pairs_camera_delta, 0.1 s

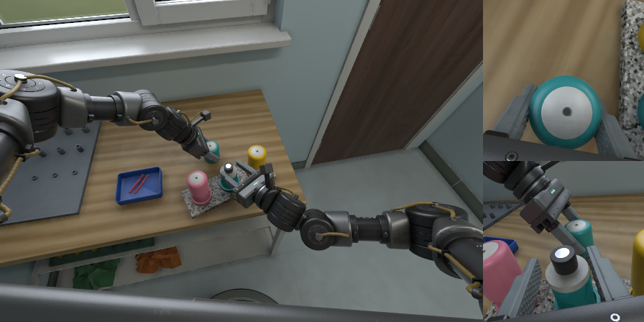R -27 27 686, -65 -45 61, 75 -54 39, 50. L -102 -33 819, 47 34 81, 38 75 -54, 57. Base. Camera 691, 0 -58 -81

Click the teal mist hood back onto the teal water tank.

R: position x=+31 y=+19 z=-16 rotation rx=+0.0 ry=+0.6 rz=+0.8 grip=+8 | L: position x=+7 y=-15 z=-41 rotation rx=-0.1 ry=+0.3 rz=+0.4 grip=-10 | base forward=+0 left=+0 turn_left=+0.0
